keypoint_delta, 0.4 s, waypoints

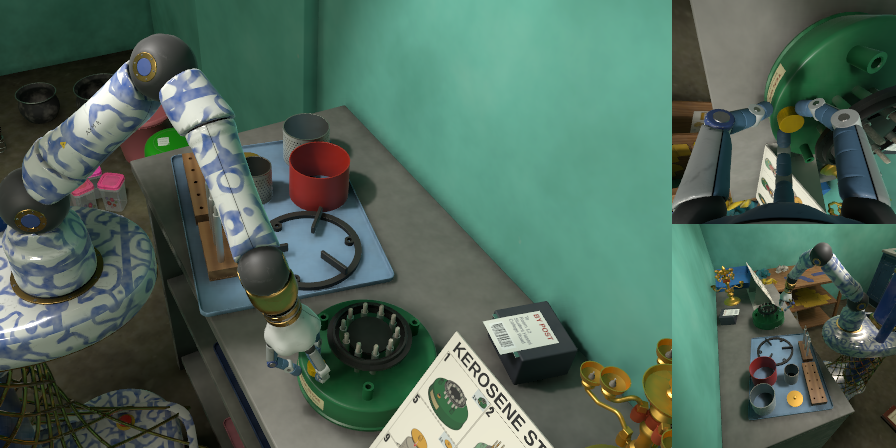R -8 968 703, 27 96 5, 95 -28 16, 33, tips 0 -23 146, 21 11 147, -23 13 147. Base. Camera 1052, 3 68 74, 100 -4 0

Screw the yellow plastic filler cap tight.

R499500509490503496511498477t500494500i504505499m498502499 B500500500
